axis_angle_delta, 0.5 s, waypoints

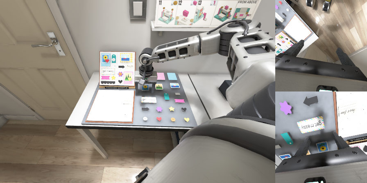R 431 -323 853, 0 0 -100, 60 80 0, 78. L 388 110 1229, 0 0 -100, 0 100 0, 110. Base. Head -35 46. Camera 106 -46 1287, 57 -40 -72, -57 -82 0

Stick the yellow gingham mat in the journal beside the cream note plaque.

right position: 7.9 -8.9 -0.4; rotation: 0.04 0.96 -0.28 0.2; gripper: 9.3
left position: 0.0 0.0 0.0
base: 0.0 0.0 0.0
head: 0.3 -0.2
